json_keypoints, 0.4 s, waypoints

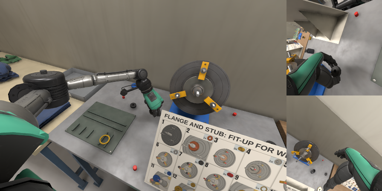R 474 -150 594, 0 0 -100, 100 0 0, 96, tips 15 -12 123, 21 106 124, 4 106 125, -13 107 122, -28 104 102. L 516 192 67, 33 5 -94, 46 86 21, 32, tips 15 -22 124, 24 -69 126, 7 -70 125, -10 -41 57, -22 -41 52. Base. Head 26 39. Camera 89 38 564, 68 33 -65, 43 -90 -1
{"right": {"points": [473.7, -150.4, 714.0, 415.6, -150.3, 594.1, 531.6, -150.3, 594.0], "thumb": [14.9, -12.0, 123.1], "index": [21.1, 105.6, 124.2], "middle": [3.9, 106.3, 125.3], "ring": [-12.5, 106.7, 121.6], "little": [-28.1, 104.4, 102.2]}, "left": {"points": [476.9, 185.2, 180.4, 528.3, 214.3, 72.7, 504.3, 169.0, 61.8], "thumb": [15.0, -22.2, 124.1], "index": [23.8, -69.2, 125.5], "middle": [6.5, -69.9, 125.0], "ring": [-9.6, -40.7, 57.3], "little": [-21.6, -41.1, 51.7]}, "base": [0.0, 0.0, 0.000], "head": [0.447, 0.684]}

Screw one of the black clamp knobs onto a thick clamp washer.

{"right": {"points": [473.2, -151.0, 713.6, 415.1, -151.0, 593.6, 531.1, -151.0, 593.5]}, "left": {"points": [454.9, 188.0, 204.1, 532.4, 212.0, 113.7, 518.3, 179.9, 100.8], "thumb": [16.3, -41.6, 119.1], "index": [22.3, -58.3, 123.0], "middle": [6.3, -59.7, 121.8], "ring": [-9.6, -41.6, 56.4], "little": [-21.3, -41.1, 51.6]}, "base": [-0.3, 0.0, 0.000]}
